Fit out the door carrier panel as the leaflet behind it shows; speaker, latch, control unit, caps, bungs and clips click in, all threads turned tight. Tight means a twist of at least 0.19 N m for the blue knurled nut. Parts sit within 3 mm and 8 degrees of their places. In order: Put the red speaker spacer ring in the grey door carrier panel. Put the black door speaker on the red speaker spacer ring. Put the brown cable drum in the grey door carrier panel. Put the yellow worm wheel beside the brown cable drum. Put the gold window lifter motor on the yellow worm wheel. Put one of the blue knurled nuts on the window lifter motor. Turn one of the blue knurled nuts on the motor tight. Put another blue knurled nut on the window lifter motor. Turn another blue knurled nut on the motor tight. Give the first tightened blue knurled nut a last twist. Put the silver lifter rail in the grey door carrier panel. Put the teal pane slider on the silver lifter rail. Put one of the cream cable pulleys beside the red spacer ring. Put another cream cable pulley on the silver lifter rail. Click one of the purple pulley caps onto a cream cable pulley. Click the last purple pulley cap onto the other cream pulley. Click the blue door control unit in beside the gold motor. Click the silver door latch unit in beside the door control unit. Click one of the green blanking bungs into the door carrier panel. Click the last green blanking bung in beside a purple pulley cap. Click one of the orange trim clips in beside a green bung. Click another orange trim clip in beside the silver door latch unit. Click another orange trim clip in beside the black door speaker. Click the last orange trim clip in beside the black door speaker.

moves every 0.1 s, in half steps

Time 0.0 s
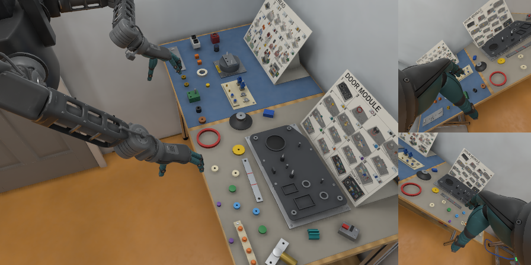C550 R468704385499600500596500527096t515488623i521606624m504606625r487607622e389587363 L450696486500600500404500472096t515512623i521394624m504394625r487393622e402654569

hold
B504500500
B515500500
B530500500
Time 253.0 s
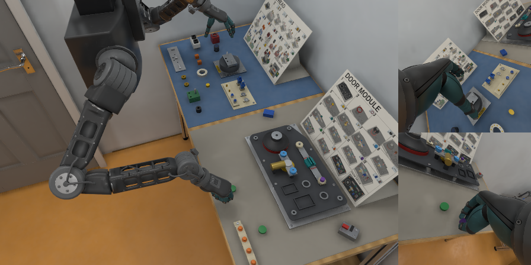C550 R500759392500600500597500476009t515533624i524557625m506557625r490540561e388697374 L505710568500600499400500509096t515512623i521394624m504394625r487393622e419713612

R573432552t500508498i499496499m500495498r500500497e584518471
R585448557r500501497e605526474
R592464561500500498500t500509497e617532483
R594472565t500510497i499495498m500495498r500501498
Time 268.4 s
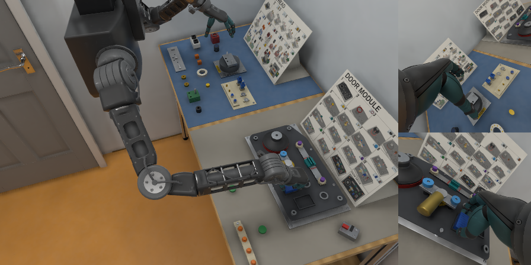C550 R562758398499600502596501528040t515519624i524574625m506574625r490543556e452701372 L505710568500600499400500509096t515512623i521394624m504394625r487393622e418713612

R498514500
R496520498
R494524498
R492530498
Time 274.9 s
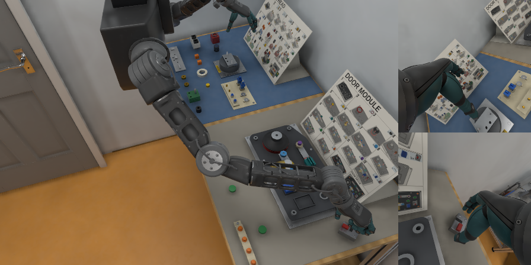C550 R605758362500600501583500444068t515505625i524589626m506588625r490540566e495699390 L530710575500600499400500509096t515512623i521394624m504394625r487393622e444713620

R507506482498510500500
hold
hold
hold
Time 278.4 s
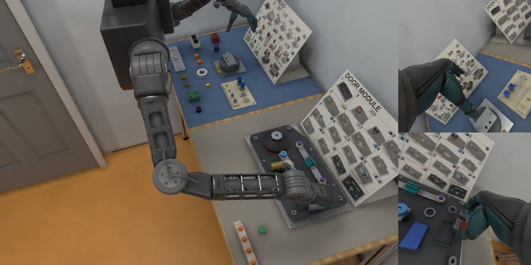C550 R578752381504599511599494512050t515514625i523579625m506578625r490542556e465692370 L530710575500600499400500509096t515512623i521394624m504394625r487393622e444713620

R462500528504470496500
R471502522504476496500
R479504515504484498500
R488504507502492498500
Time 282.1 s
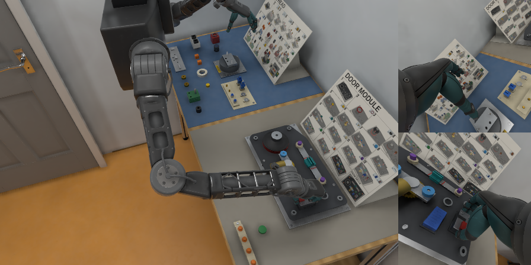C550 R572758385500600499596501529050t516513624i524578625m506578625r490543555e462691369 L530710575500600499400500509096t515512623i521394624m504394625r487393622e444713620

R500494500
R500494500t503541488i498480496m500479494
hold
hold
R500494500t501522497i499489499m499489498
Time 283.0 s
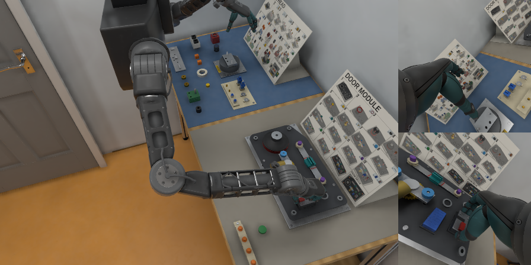C550 R572757385499600499596501529057t515510624i524582626m506582626r490543555e462690369 L530710575500600499400500509096t515512623i521394624m504394625r487393622e444713620

Ri500510500r500498506
Rt500496500i500504500m500504500r500497507
Rt500501500r500498506
Rt500503501r500499505
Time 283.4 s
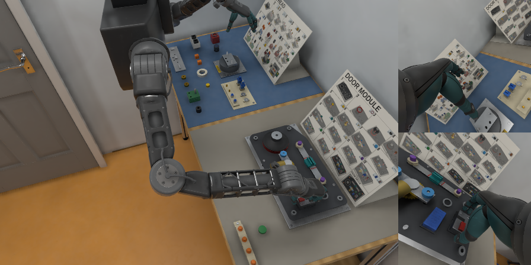C550 R572757385499600499596501529069t515504624i524588625m506588625r490540563e462690369 L530710575500600499400500509096t515512623i521394624m504394625r487393622e444713620

R500502500
Rt500502500
Rt500501500
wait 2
R498478500t500512500i500488500m500488500
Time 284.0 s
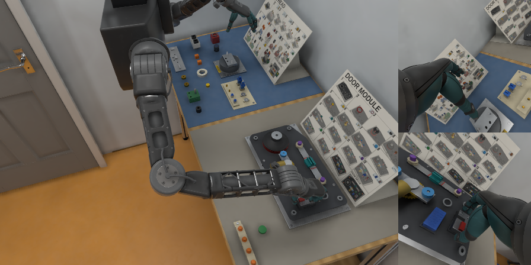C550 R572757385499600499596501529066t515506624i524587625m506587625r490540566e462690369 L530710575500600499400500509096t515512623i521394624m504394625r487393622e444713620

R498454500
R496426496500498500500t500512500i500489500m500489500
R490418493500494500500t500508499i500497500m500496499e490440475
R477432487500488500500t500502500i500498500m500498500
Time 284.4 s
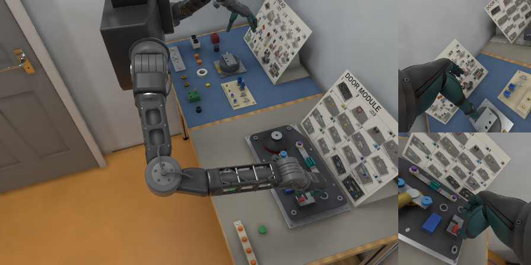C550 R571745384499600499595501530041t515519624i524575626m506575625r490540566e461682365 L530710575500600499400500509096t515512623i521394624m504394625r487393622e444713620

R465462482500482500500t500508499i500494499m500494499
R448492473502474502500t501519496i499488498m500489497r500500497
R436508466502468502500t500498500i500501500m500501500r500500501
R427516458502464502500r500500501
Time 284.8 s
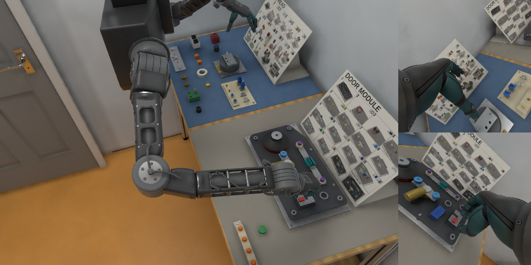C550 R561740379499600500589501546020t516532622i523567624m506567623r490540564e453680364 L530710575500600499400500509096t515512623i521394624m504394625r487393622e444713620

R423518458500462500500
R423518456500460500500
R423522456500460502500
R427532458500462502500e472512508
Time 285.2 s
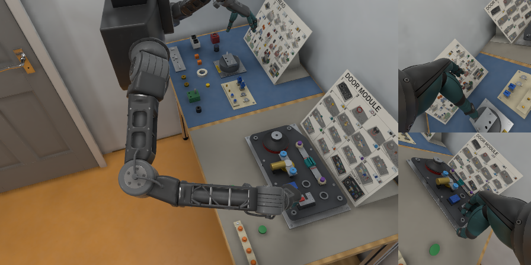C550 R546744371500600500573500568040t515519624i524575625m506574625r490540566e443687366 L530710575500600499400500509096t515512623i521394624m504394625r487393622e444713620

R432548460500464502500e480510507
R444572467500472502500e492516508
R461586478500480500500e503522510
R477580489500488500500e509520510
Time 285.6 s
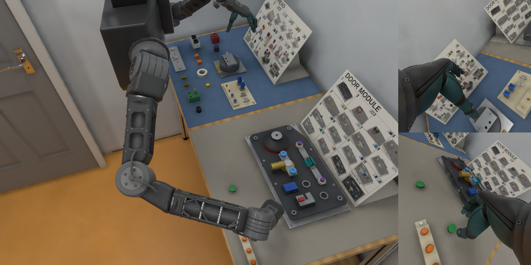C550 R534757364500600501558500582041t515519624i524575625m506574625r490540566e441690368 L530710575500600499400500509096t515512623i521394624m504394625r487393622e444713620

R490560495
R498534498
hold
hold
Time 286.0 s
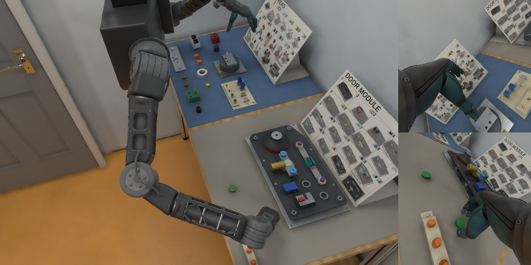C550 R533765363500600501556500583041t515519624i524575625m506574625r490540566e442693369 L530710575500600499400500509096t515512623i521394624m504394625r487393622e443713620

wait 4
R500498500
hold
hold
hold
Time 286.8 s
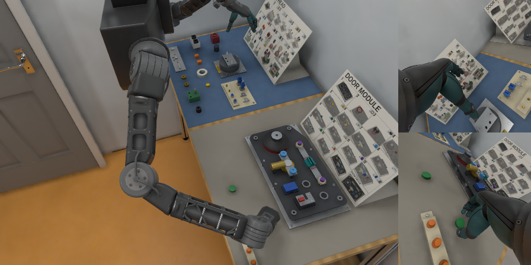C550 R533765363500600500556500583041t515519624i524575625m506574625r490540566e442693369 L530710575500600499400500509096t515512623i521394624m504394625r487393622e443713620

R500514500500498500500t500505500i500495500m500495500
R500524498
R500522500i500495500m500495500
Rt500504500i500495500m500495500
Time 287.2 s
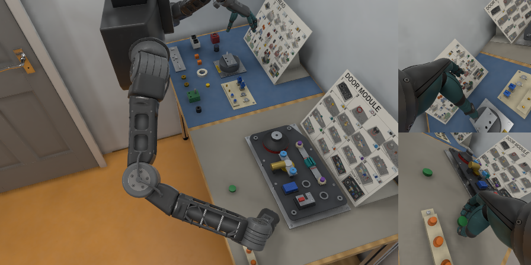C550 R533769363500600500555500583031t515524624i524569625m506569625r490540566e443694370 L530710575500600499400500509096t515512623i521394624m504394625r487393622e443713620

Ri500495500m500495500
Rt500503500i500495500m500495500
Rt500503500i500495500m500495500
Rt500504500i500495500m500495500
R502496502t499500500i500499500m500499500
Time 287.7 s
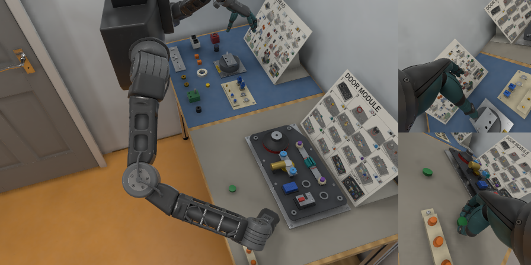C550 R533769363500600500555500583023t515526624i524564626m506563626r490540566e443694370 L530710575500600499400500509096t515512623i521394624m504394625r487393622e443713620

R508476508t500506499i499498499m500498499r500500499
R521452517t501513496i499495498m500496497r500500497
R542438536t502517496i499493498m500493497
R563440556i499493498r500500497e533478486
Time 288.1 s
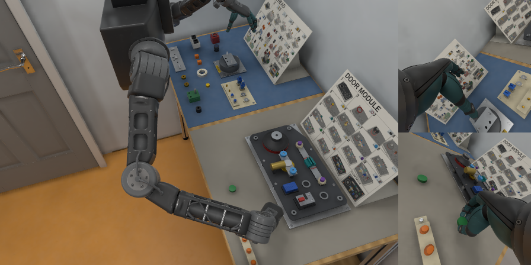C550 R537761367500600500555500583021t515528624i524563625m506563625r490540564e444692369 L530710575500600499400500509096t515512623i521394624m504394625r487393622e443713620

R578448570i499491497m500492497r500500497e549478487
R582458573
R583466575r500500497
R585472577r500501497
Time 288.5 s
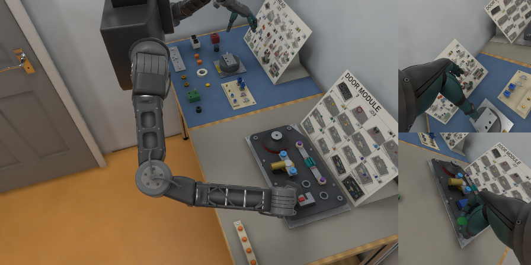C550 R553752381499600500555500583020t515527624i524563625m506563625r490540561e456689367 L530710575500600499400500509096t515512623i521394624m504394625r487393622e444713620

R587478577
R587486577
R578504572i498493498r500501498
R570520562
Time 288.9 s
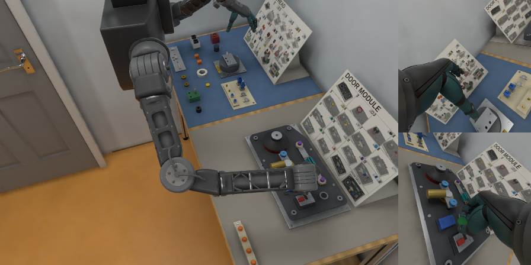C550 R570749397499600500555501584020t515527624i524563625m506563625r490541558e471694373 L530710575500600499400500509096t515512623i521394624m504394625r487393622e444713620

R547534543
R525538525t502516496i499492498r500501499
R508528508
hold
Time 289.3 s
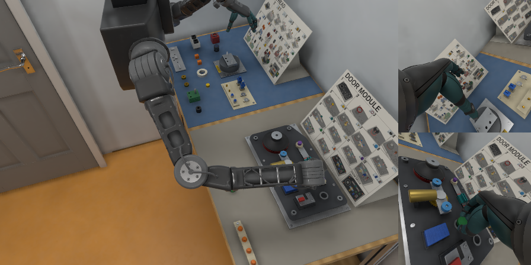C550 R577756403499600500555500584020t516528624i524563625m506563625r490543556e478699379 L530710575500600499400500509096t515512623i521394624m504394625r487393622e444713620

hold
R500500500
R500502500
R500506500
R500508500500500502500
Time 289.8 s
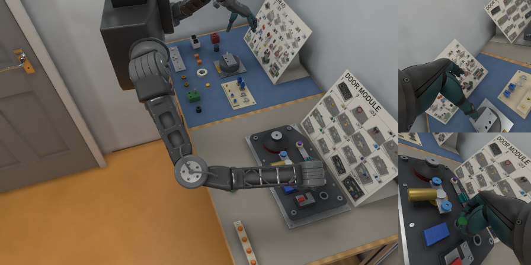C550 R577756403500600500555500584020t516528624i524563625m506563625r490543556e478699379 L530710575500600499400500509096t515512623i521394624m504394625r487393622e444713620

R500508500
R502508500500500502500
R500506498
R500504498
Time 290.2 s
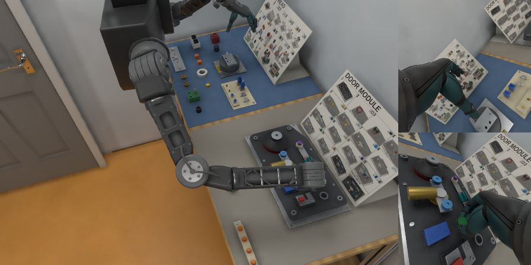C550 R577758403498600500555501584020t516527624i524563625m506562625r490543556e479700380 L530710575500600499400500509096t515512623i521394624m504394625r487393622e444713620

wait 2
R500502500
hold
Rt501520494i498490497m499492497
R500510498t502530488i498485495m499487495
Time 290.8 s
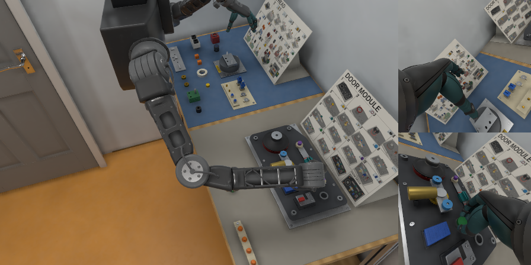C550 R577758403498600500555501584020t516528624i524563625m506562625r490543556e479700380 L530710575500600499400500509096t515512623i521394624m504394625r487393622e444713620

R498516496t503535485i497482493m499485493
R498522496t503536484i497480493m499483493
R496526496
R494532494
